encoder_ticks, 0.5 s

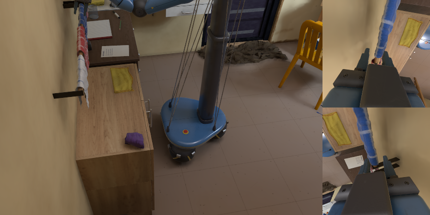R joints -12 61 71 -2 -114 -79, 732 -82 1332, 30 4 -95, 95 -1 30, 40. L joints -12 61 71 -1 -114 -78, 732 81 1333, 30 -4 -95, -95 -1 -30, 40. Torso joints 841. Base. Camera 570 1662 2124, -13 -70 -71, -98 18 1
1911,2743,2851,2031,751,1153,40,1911,2744,2851,2032,751,1156,40,841,0,0,2048

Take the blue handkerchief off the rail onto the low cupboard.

1917,2864,2569,2046,753,1155,40,1917,2867,2564,2047,756,1156,40,841,0,0,2048
